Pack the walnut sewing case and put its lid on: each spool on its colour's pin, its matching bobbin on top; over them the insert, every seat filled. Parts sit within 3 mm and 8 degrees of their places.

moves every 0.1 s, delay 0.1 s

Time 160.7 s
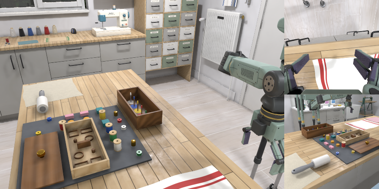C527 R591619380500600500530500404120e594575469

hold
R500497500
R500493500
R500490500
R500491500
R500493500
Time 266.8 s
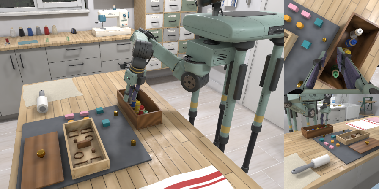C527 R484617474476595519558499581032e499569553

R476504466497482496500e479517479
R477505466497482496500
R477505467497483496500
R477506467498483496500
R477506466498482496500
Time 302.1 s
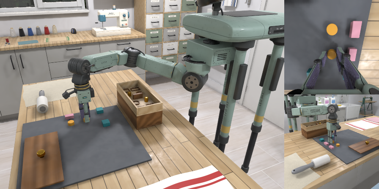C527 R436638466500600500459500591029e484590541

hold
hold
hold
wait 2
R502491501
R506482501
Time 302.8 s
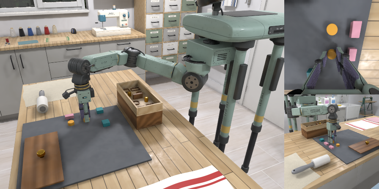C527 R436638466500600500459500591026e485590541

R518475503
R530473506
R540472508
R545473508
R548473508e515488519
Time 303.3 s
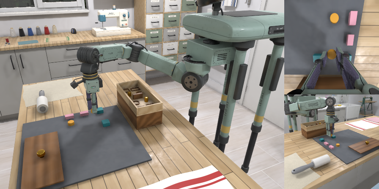C527 R445627468499600500460500591026e489583547

R547474509e514489516
R547474509
R548474509
R548474509
R547477509
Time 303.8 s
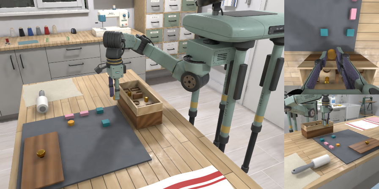C527 R473611474499600500460500591026e498576557

R540492507
R533507506
R521519503
R509525502
R502524500
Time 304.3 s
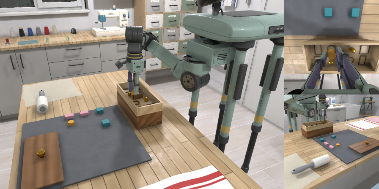C527 R492608477499600500460500591026e504573563

R500520500
R500511500
R500503500
hold
hold
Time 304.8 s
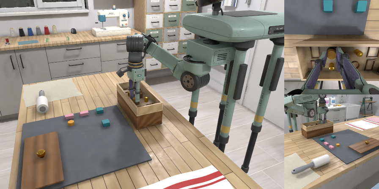C527 R493618477500600500459500591026e504577565

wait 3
R500501500
R500502500
R500504500
R500505500
R500505500
R500505500
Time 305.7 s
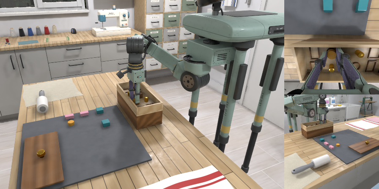C527 R493619477500600500459500591026e504578565

R500504500
R500502500
hold
hold
R500501500500500500513
hold
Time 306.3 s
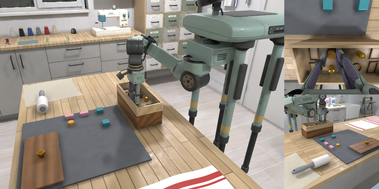C527 R493621477500600500459500591026e503578565

hold
hold
hold
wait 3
R500490500e499499498
R499479500
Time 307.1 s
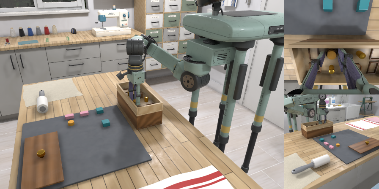C527 R493621477500600500459500591039e503579565

R496468501
R490463502
R475475505
R459491509
R452510510e497504499
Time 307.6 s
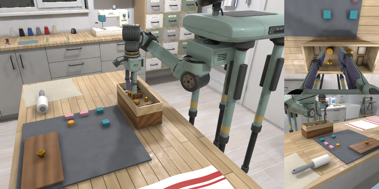C527 R490607478500600500459500591039e504574563

R451521510e499501500
R452527510e496506499
R453529510500501501500e491514497
R455529510
R460526509
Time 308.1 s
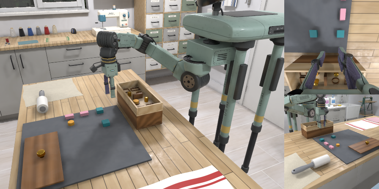C527 R464614483501600500460500591039e501578562

R470520506
R480515504
R490508502
hold
hold
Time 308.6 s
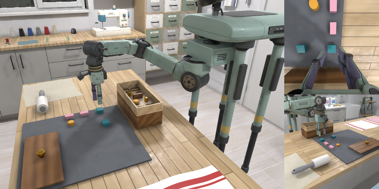C527 R448625486501600500460501592039e497583560

hold
hold
R500508500500500500506
R500515500
R500521500
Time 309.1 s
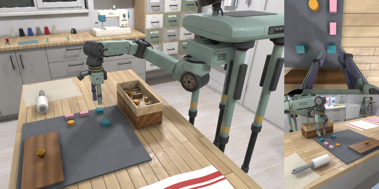C527 R448627487500600500460500592039e497584560

R500523499
R500521500
R500516500
R500509500
hold
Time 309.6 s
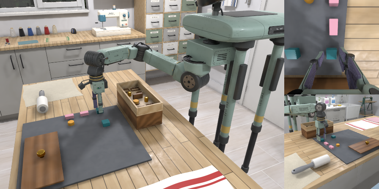C527 R447638486500600500460500592045e497589561

hold
hold
R500500500500500500479
hold
hold
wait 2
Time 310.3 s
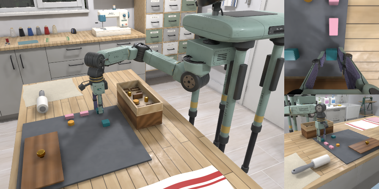C527 R448638486500600500460500592036e497589562

hold
hold
hold
hold
hold
R500492500
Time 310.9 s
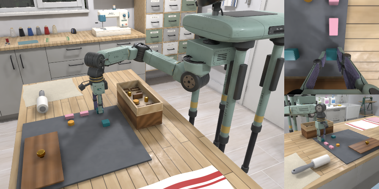C527 R448638486500600500460500592031e497589562

R502483502
R507472506
R512464509
R517459513
R521458515
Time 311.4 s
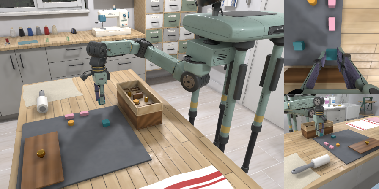C527 R450627489499600500460500592031e499584563

R524459518
R527464520
R532471524e524493519
R536481527e533491523
R536496526501499499500e539489524
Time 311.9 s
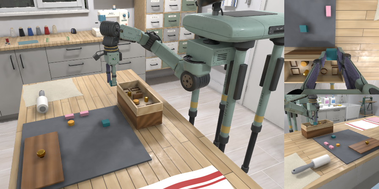C527 R466606501499600499460500592031e511575571

R532510523e535499523
R522521517
R512527509
R505525504
R502519501
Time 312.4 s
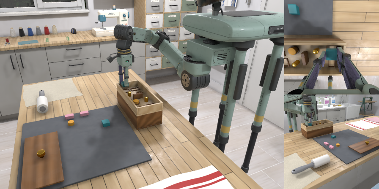C527 R478612510500600500459500591031e526577582

R500510500
hold
hold
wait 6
R501501500
R501502500500501500500
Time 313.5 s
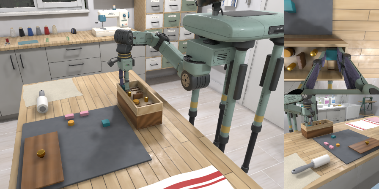C527 R479617510500600500459500591031e526579583

R500504500
R500505500
R500505500
R500505500
R500504500
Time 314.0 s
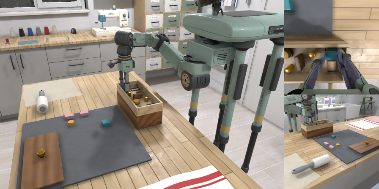C527 R479620510500600500460500592031e526580584

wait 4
R500501500
hold
hold
R500502500500500500510
R500502500500500500506
hold
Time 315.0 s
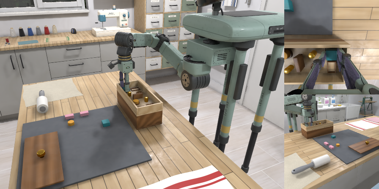C527 R479621510500600500460500592031e526581584

R500500500
hold
hold
R500491500
R499481500
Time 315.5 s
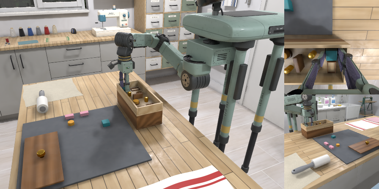C527 R479621510500600500460500592037e526581584

R497470499
R493464496
R479476487
R465495479
R457510474
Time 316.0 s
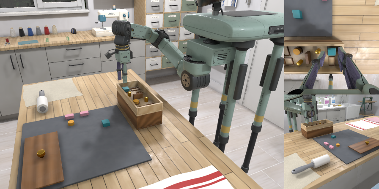C527 R475607508500600500460500592037e523573579

R457518473
R457520474
R457521474
R456522474
R457522474
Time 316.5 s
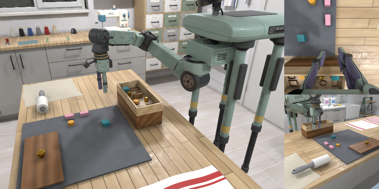C527 R454614495501600500460500592037e504574563

R460521476
R465518479
R473513484
R482509489
R492505496
